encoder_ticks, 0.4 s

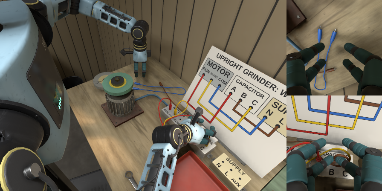R joints 16 29 -49 108 -8 -52 130, 535 -66 900, 80 23 -55, 35 -93 11, 29, tips 19 -22 131, 19 22 131, -19 9 128, -19 -9 128. L joints 75 71 -98 103 80 -71 -74, 427 348 886, -3 1 -100, 32 95 0, 35, tips 19 26 131, 19 -25 131, -19 -25 132, -19 26 131. Torso joints 763. Base. Camera 216 -342 1453, 22 66 -72, 95 -33 -2
2227,2374,1487,3279,1957,1462,3528,29,19,-22,131,19,22,131,-19,9,128,-19,-9,128,2898,2852,937,3224,2959,1236,1205,35,19,26,131,19,-25,131,-19,-25,132,-19,26,131,763,0,0,2048

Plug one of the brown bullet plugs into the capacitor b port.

2226,2371,1486,3271,1954,1467,3529,29,19,-22,131,19,23,131,-19,-5,121,-19,5,120,2898,2850,937,3222,2960,1235,1205,35,19,26,131,19,-26,131,-19,-26,132,-19,26,131,763,0,0,2048
